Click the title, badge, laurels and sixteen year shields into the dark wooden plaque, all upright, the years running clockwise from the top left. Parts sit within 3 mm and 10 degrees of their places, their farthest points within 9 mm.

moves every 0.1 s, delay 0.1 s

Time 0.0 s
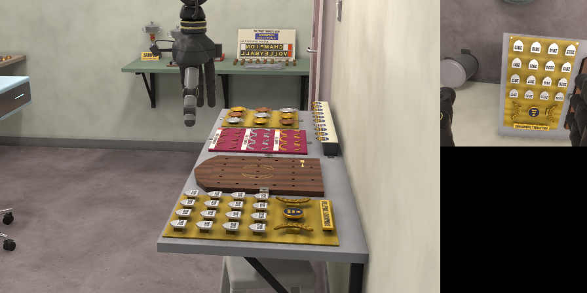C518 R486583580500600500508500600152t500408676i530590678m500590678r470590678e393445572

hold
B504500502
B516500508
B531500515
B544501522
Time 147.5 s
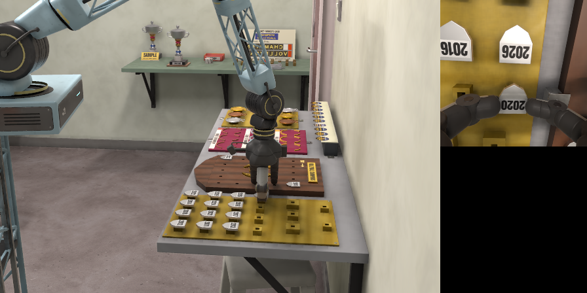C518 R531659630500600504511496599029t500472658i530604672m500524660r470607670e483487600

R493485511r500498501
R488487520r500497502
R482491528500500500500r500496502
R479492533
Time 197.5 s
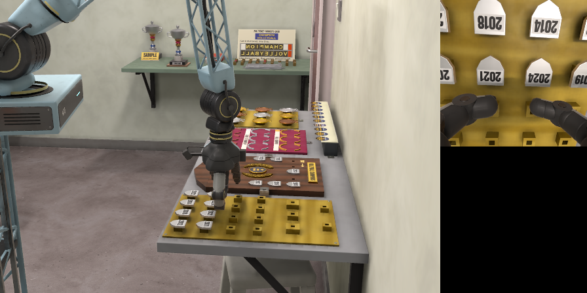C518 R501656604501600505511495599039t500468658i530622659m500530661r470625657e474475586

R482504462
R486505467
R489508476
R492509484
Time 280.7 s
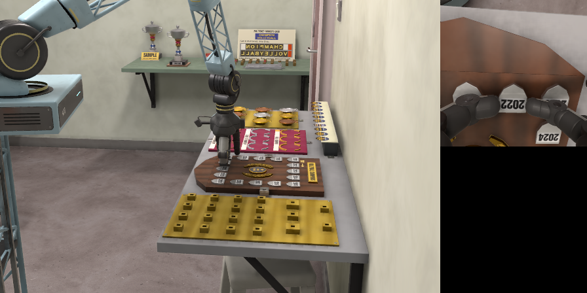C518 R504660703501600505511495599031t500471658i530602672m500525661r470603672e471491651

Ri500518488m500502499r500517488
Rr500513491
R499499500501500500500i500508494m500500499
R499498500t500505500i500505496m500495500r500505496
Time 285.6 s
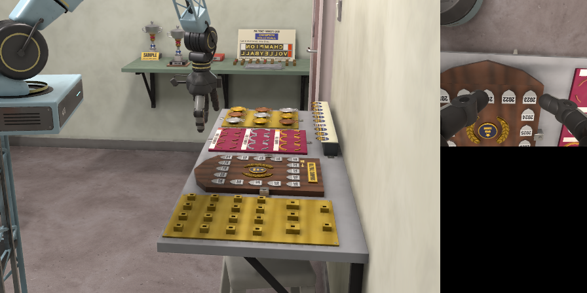C518 R485626705501600506511494599067t500454671i530625657m500544674r470625657e451463643

done
